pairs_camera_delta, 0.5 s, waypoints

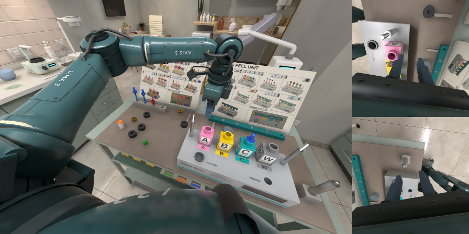R 444 123 238, 0 73 68, -3 68 -73, 39. L 129 -22 441, 0 73 69, 51 -59 63, 32. Base. Camera 477, 0 -73 -68

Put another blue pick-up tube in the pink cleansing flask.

R: position x=+0 y=+0 z=+0 | L: position x=-143 y=-76 z=+91 rotation rx=-0.2 ry=-17.4 rz=-16.4 | base forward=+0 left=+0 turn_left=+0.0
